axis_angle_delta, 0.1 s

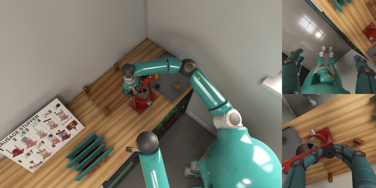R 562 -428 1050, 0 0 -100, 87 49 0, 28, tips 0 -23 145, 12 20 147, -12 23 147. L 439 -30 1227, 0 0 -100, 0 -100 0, 126, tips 0 75 145, 12 -74 147, -12 -74 147. Base. Camera 413 115 2076, 8 -46 -88, -100 -7 -6

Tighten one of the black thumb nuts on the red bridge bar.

right position: 0.0 0.0 0.0; rotation: 0.28 -0.32 0.91 0.3; gripper: 3.6; thumb: 0.0 -0.5 0.0; index: 0.0 0.6 0.0; middle: 0.0 0.5 0.0
left position: 0.0 0.0 0.0
base: 0.0 0.0 0.0
